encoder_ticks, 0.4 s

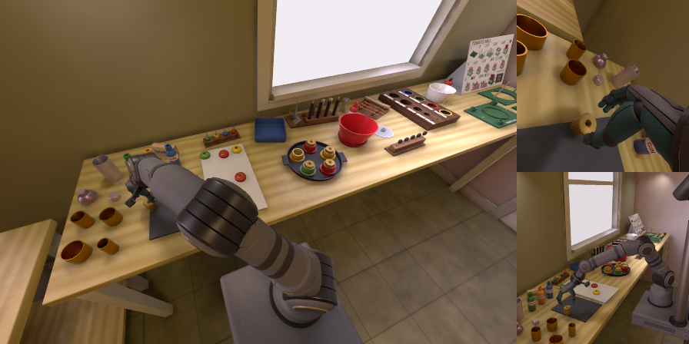R joints -62 32 -32 90 37 29 -30, 480 354 77, 0 0 -100, 74 67 0, 49, tips 12 8 105, 20 70 105, 6 70 106. Torso joints 495. Base. Camera 12 131 614, 61 -24 -76, -36 -93 0
1341,2408,1686,3067,2473,2383,1710,49,12,8,105,20,70,105,6,70,106,495,0,0,2048

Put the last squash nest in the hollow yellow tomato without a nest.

1354,2417,1706,3083,2490,2356,1690,49,13,8,105,20,70,105,5,70,106,495,0,0,2048
